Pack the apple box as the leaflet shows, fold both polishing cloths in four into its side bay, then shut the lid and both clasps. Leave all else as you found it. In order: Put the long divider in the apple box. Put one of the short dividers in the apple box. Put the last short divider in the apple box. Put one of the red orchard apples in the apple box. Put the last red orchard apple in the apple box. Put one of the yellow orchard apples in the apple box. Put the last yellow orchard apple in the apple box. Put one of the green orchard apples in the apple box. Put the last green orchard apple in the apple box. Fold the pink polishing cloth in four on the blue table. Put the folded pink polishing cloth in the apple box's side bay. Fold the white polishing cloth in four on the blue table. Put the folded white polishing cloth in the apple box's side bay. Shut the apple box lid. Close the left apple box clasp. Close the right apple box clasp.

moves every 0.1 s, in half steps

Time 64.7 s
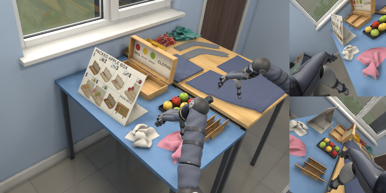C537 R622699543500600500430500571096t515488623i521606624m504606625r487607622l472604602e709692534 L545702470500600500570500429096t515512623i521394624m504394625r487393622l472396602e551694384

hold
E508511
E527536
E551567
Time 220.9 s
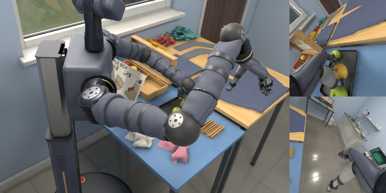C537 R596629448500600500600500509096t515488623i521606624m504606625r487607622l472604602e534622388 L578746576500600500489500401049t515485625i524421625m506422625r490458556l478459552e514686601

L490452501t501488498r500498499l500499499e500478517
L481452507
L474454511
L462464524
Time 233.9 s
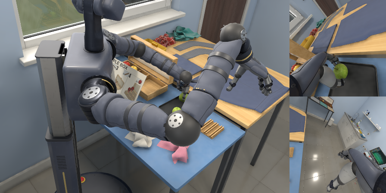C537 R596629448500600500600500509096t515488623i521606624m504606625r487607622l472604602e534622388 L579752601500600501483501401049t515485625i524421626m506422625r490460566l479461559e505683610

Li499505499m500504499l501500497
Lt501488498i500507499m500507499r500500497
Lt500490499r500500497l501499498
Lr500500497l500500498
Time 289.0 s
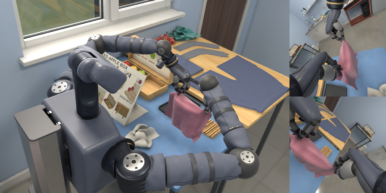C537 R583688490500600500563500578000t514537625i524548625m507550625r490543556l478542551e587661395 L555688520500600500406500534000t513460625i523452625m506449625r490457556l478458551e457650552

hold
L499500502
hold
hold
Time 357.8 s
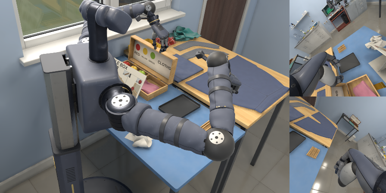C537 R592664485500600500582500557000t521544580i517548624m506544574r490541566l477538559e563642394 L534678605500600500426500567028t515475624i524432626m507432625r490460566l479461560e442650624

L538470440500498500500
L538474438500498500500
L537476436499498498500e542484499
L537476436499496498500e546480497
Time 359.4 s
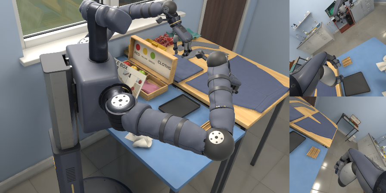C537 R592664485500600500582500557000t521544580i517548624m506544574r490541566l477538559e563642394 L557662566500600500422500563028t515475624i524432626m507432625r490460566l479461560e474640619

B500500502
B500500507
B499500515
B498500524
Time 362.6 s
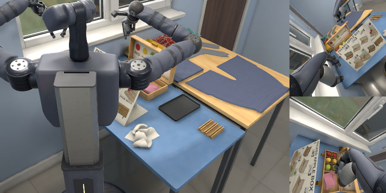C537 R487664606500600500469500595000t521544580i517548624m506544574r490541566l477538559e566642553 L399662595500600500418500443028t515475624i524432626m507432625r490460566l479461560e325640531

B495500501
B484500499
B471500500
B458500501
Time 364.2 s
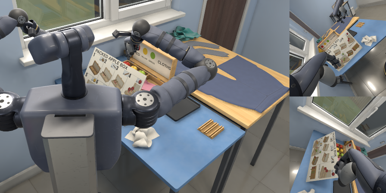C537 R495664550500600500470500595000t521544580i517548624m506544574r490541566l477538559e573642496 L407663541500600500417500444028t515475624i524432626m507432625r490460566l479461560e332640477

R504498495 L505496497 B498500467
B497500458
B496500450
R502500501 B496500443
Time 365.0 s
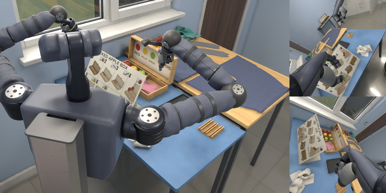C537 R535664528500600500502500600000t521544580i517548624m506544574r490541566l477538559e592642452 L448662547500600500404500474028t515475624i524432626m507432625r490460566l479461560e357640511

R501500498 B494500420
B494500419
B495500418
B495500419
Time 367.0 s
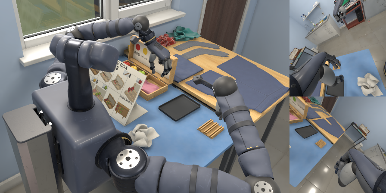C537 R584664450500600500563500577000t521544580i517548624m506544574r490541566l477538559e581642355 L528662519500600500408500539028t515475624i524432626m507432625r490460566l479461560e433640547

E486500
E459500
E429500
E411500
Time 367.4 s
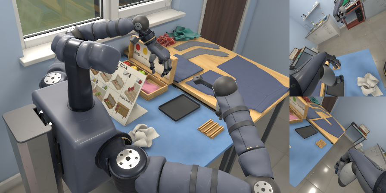C537 R584664450500600500563500577000t521544580i517548624m506544574r490541566l477538559e581642355 L528662519500600500408500539028t515475624i524432626m507432625r490460566l479461560e433640547

E414500
E439500
hold
hold
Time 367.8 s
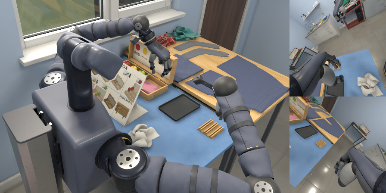C537 R584664450500600500563500577000t521544580i517548624m506544574r490541566l477538559e581642355 L528662519500600500408500539028t515475624i524432626m507432625r490460566l479461560e433640547

hold
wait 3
Ri500498500
Rt499501505i499504501
Rt498495525i498522505
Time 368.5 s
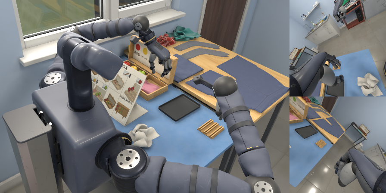C537 R584664450500600500563500577000t521544581i517548624m506544574r490541566l477538559e581642355 L528662519500600500408500539028t515475624i524432626m507432625r490460566l479461560e433640547

Rt496473541i498543503l501500500
Rt495449535i499546499
Rt496453517i500536495l501501500
Rt498470501
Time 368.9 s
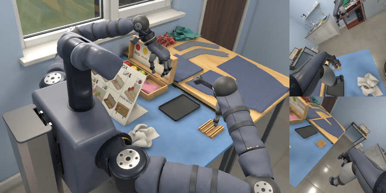C537 R584664450500600500563500577055t516500625i515598626m506544574r490541566l478539559e581642355 L528662519500600500408500539028t515475624i524432626m507432625r490460566l479461560e433640547

Rt499487498
hold
hold
R479520516t500507502i500498501
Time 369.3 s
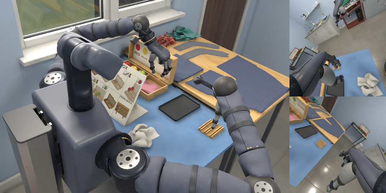C537 R583664450500600500564500577072t515488623i515606624m506544574r490541566l478539559e581642355 L528662519500600500408500539028t515475624i524432626m507432625r490460566l479461560e433640547

R456542532500502500500t500512502i500490502
R447550540t500512501i500489501
R447548540500502500500t500511500i500487501
R449550539500502500500t500509500i500489500
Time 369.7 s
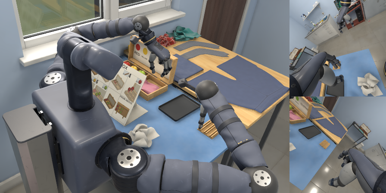C537 R572675459500600500565500576049t515503625i515591626m506544574r490541566l478539559e583644363 L528662519500600500408500539028t515475624i524432626m507432625r490460566l479461560e433640547

R450550537500502500500t500511500i500488500
R450548537500502500500t500512500i500490500
R449548539t500510500i500490500
R449550539500502500500t500502500i500495500
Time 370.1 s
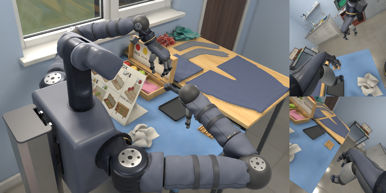C537 R561686467500600500565500576030t515516625i515577626m506544574r490541566l478539559e585647376 L528662519500600500408500539028t515475624i524432626m507432625r490460566l479461560e433640547

R449548539t500502500i500496500
R449548539500502500500t500502500
R450550537t500500499
R450550537500502500500t500505499i500494499m500500499r500500499
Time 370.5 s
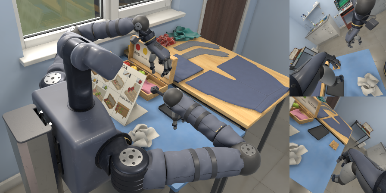C537 R550697475500600500567500575028t515517624i515575626m506543574r490541566l478539559e584652391 L528662519500600500408500539028t515475624i524432626m507432625r490460566l479461560e433640547

R450548537t500501500i500500499m499500500r500499500
R447548537501502501500t500501500i500502500m500500501
R447548537m500500501
R450550537500502500500
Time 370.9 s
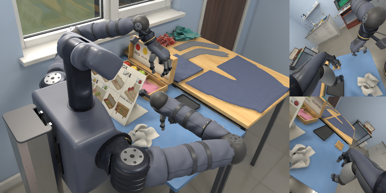C537 R541706483500600500568500574026t515518624i515575625m506543575r490540566l478539559e580658405 L528662519500600500408500539028t515475624i524432626m507432625r490460566l479461560e433640547

R452550536500502500500r500501500
R453554535500502500500
R456558535
R460560534
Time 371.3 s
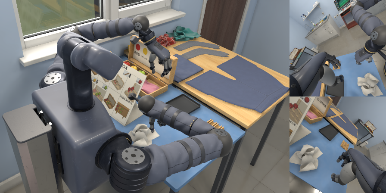C537 R530719491500600499569501573026t515518624i515576625m506543575r490540566l478539560e574664418 L528662519500600500408500539028t515475624i524432626m507432625r490460566l479461560e433640547

R462560532
R462560532
R462560532
R465558530
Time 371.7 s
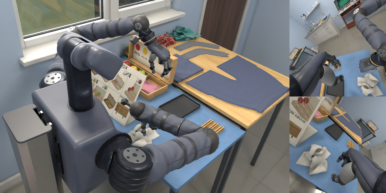C537 R521732499500600499568501573026t515518624i515576625m506543575r490541566l478539560e566672427 L528662519500600500408500539028t515475624i524432626m507432626r490460566l479461560e433640547

R471552524
R482544513
R491540505
R499536501
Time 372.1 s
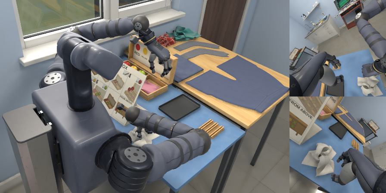C537 R518742501500600500568500573026t515518624i515576625m506543575r490541566l478539560e561678430 L528662519500600500408500539028t515475624i524432626m507432625r490460566l479461560e433640547

R499534499
R500534500
R500532500
R500518500
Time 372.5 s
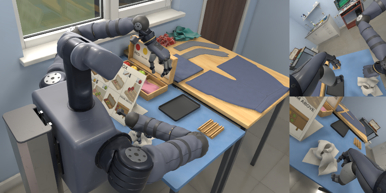C537 R518749501500600500568500573026t515518624i515576625m506543575r490541566l478539560e560681430 L528662519500600500408500539028t515475624i524432626m507432625r490460566l479461560e433640547

R501506499
hold
hold
R500506500
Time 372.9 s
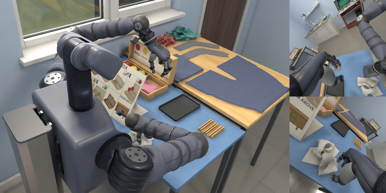C537 R518749501500600500568500573026t515518624i515576625m506543575r490541566l478539560e560682430 L528662519500600500408500539028t515475624i524432626m507432625r490460566l479461560e433640547

R500514500
R499520499
R499520499
R500518500
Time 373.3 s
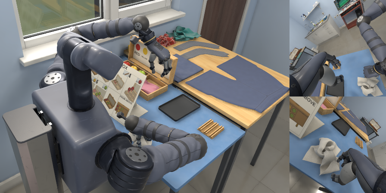C537 R518753501500600500568500573026t515518624i515576625m506543575r490541566l478539560e559683430 L528662519500600500408500539028t515475624i524432626m507432625r490460566l479461560e433640547

R500518500
R500518500
R500518500
R500512500
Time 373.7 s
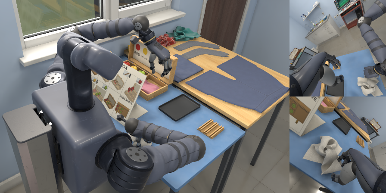C537 R518758501500600500568500573026t515518624i515576625m506543575r490541566l478539560e558685430 L528662519500600500408500539028t515475624i524432626m507432625r490460566l479461560e433640547

hold
hold
hold
hold
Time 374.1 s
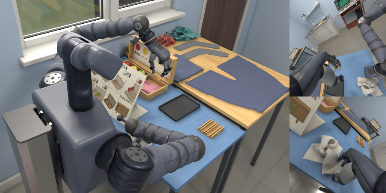C537 R518758501500600500568500573026t515518624i515576625m506543575r490541566l478539560e558686430 L528662519500600500408500539028t515475624i524432626m507432625r490460566l479461560e433640547

hold
hold
hold
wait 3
R499496499t500504500i499496500
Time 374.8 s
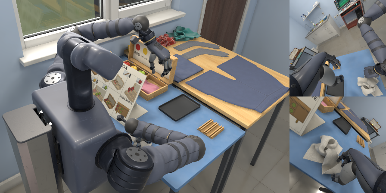C537 R518758501500600500568500573026t515518624i515576625m506543575r490541566l478539560e558685430 L528662519500600500408500539028t515475624i524432626m507432625r490460566l479461560e433640547

R497494500i499495500
R497494500t500504500i500495500
R496494498t500504500i500494500
R496494498i500494500
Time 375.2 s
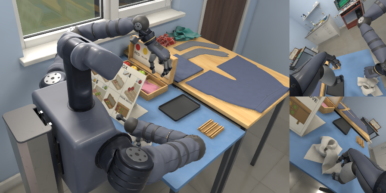C537 R517756501500600500568500573018t515524624i515569626m506543575r490541566l478539560e558685430 L528662519500600500408500539028t515475624i524432626m507432625r490460566l479461560e433640547

R496494498t500503500i500494500
R496494498t500504500i500494500
R496492498i501494500
R496492498t500504500i501494500
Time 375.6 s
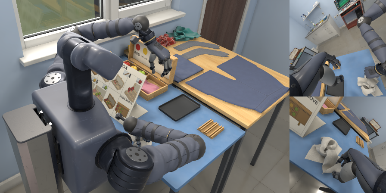C537 R516755501500600500568500573010t515528624i516562626m506543575r490541566l478539560e558684430 L528662519500600500408500539028t515475624i524432626m507432625r490460566l479461560e433640547

R496494498t500504500i501494500
R497494500t500504500i500494500
R497494500t500504500i500494500
Rt500504500i501494499
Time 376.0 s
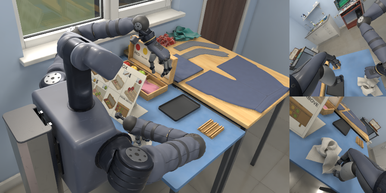C537 R516754501500600500568500573002t515532624i516555626m506543575r490541566l478539560e558684431 L528662519500600500408500539028t515475624i524432626m507432626r490460566l479461560e433640547

Rt500504500i501493499
Rt500504500i501495499
Rt500504500
Rt500505500i501497499
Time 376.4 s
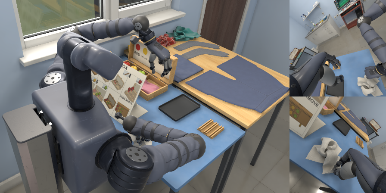C537 R516754501500600500568500573000t515535625i517550625m506543575r490541566l478539560e558684431 L528662519500600500408500539028t515475624i524432626m507432625r490460566l479461560e433640547

Rt500506500
Rt500507500
Rt500505499i500499500
Rt501518493i502484493m500500498r500500499l500500499
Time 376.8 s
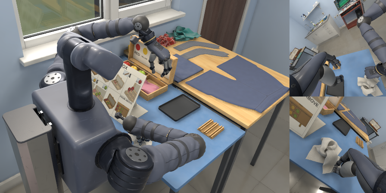C537 R516754501500600500568500573000t515538626i517552626m506543575r490541566l478539559e558684431 L528662519500600500408500539028t515475624i524432626m507432625r490460566l479461560e433640547

Rt503531485i505469484m500500497r500500497l501500497
Rt505540477i507461475m500500497
Ri507463476m500500497r500500497l501501497
Rt510539479m500500497r500500497
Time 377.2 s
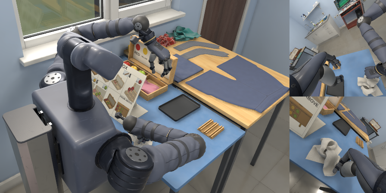C537 R516754501500600500568500573000t509556617i521529615m506545571r490540562l479540556e558684431 L528662519500600500408500539028t515475624i524432626m507432625r490460566l479461560e433640547

Rt511523487i504485488m500500497r500500497l500500498
Ri503488491m500500497r500500497l500500498
Rm500500497l500500498
Rt510521488i503487489m500500497r500501497l500501498
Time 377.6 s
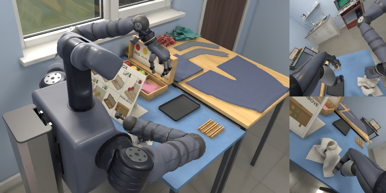C537 R516754501500600500568500573000t509559616i521528615m506547570r490540559l479540553e558684431 L528662519500600500408500539028t515475624i524432626m507432626r490460566l479461560e433640547

Rt510518490i503488490m500500497l500501498
Rt509518490m500500497l500501498
Ri502491493m500500497r499501499
Rr499501499
Rt508516491i502490492m500499498r500501499
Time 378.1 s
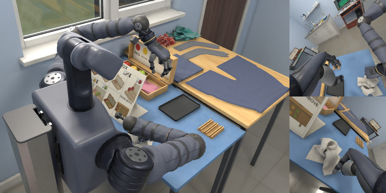C537 R516754501500600500568500573000t510561616i521527614m506550569r490542556l478542551e558684431 L528662519500600500408500539028t515475624i524432626m507432625r490460566l479461560e433640547

Rt508515491r500501499
Rt505484508i496521510m500498499r500501501l500500501
Rt505482509i496523511m501496501r500499504l501499504
Rt504483507i496523511m501495502r500498506l501498505
Rt508515491i503488492m500497500r500499502l501499502
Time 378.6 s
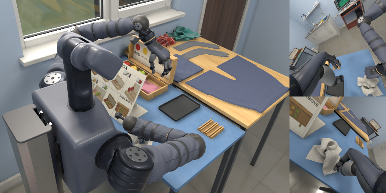C537 R516754501500600500568500573000t508551621i519540621m506546571r490541561l479540555e558684431 L528662519500600500408500539028t515475624i524432626m507432625r490460566l479461560e433640547

Rt511528483i506474481m500499498r500501498l500500499
Rm500500497r500500497
Rt510523487i504482486m500500497r500501497l500501498
Ri502490492m500500498l500501498
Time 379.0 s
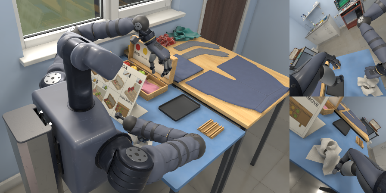C537 R516754501500600500568500573000t508558617i521526613m506548568r490542558l478541553e558684431 L528662519500600500408500539028t515475624i524432626m507432625r490460566l479461560e433640547

Rt511520488m500500498r500501498l500501498
Rr500501498
Rt510518489i503489491
Rt509517490
Rt506491506i497515509m500498499
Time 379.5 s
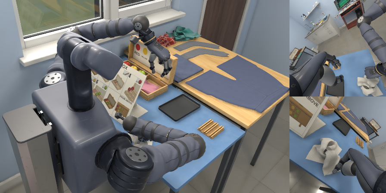C537 R516754501500600500568500573000t510560616i521527614m506549568r490543556l478541551e558684431 L528662519500600500408500539028t515475624i524432626m507432625r490460566l479461560e433640547

Rt504487506i497518510m500499498r499501499l500501499
Rt504483506i497523510m500498499r500500501l501500501
Rt506503498i501499499m500497500r500499502l501499502
Rt508520489i505482488m500497500
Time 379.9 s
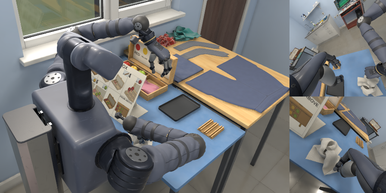C537 R516754501500600500568500573000t508551620i519538620m506547567r490543557l479541552e558684431 L528662519500600500408500539028t515475624i524432626m507432625r490460566l479461560e433640547

Rt510527484i506476482m500499499l501500500
Rt510525485i505480484m500500498r500501499l500501499
Rt511523488i504483487m500500498
Rt511520489i503488491r500501498l500500499
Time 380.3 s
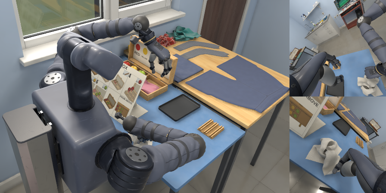C537 R516754501500600500568500573000t508557617i521528614m506548566r490543557l478542552e558684431 L528662519500600500408500539028t515475624i524432626m507432625r490460566l479461560e433640547

Rl500500499
Ri503488490
Rt506493505i497514508m500497500r500499501l500500501
Rt506494504i497514508m501496501r500499503l501499503
Rt506487506i496520510r500498504l501498504
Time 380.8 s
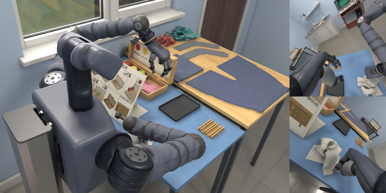C537 R516754501500600500568500573000t509555619i520533618m506546568r490542557l478541552e558684431 L528662519500600500408500539028t515475624i524432626m507432625r490460566l479461560e433640547

Rt510523485i504482485r500499502l501499502
Rm500499498r499501499l500501499
Ri504484487m500500498r500501498l500501498
Rt506491505i497520511r500501498
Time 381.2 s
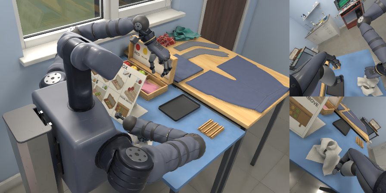C537 R516754501500600500568500573000t509559616i522525612m506547567r490542558l478541553e558684431 L528662519500600500408500539028t515475624i524432626m507432626r490460566l479461560e433640547

Rt506489506i497521512m500500499r500501498l500501498
Rt505487505i497522511m500499499r500500499l500500499
Rt506494502i500509504m500497500r500499502l501499502
Rt506505498i502494497
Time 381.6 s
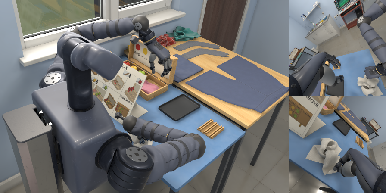C537 R516754501500600500568500573000t509551620i519539621m506546566r490542557l478541552e558684431 L528662519500600500408500539028t515475624i524432626m507432625r490460566l479461560e433640547

Rt508518491i504482488m500498500
Rt509522488i505483487m500500498r500501499l500501499
Rt510525486i505481485m500500497r500501497l500500498
Rt510524486m500500497l500500498
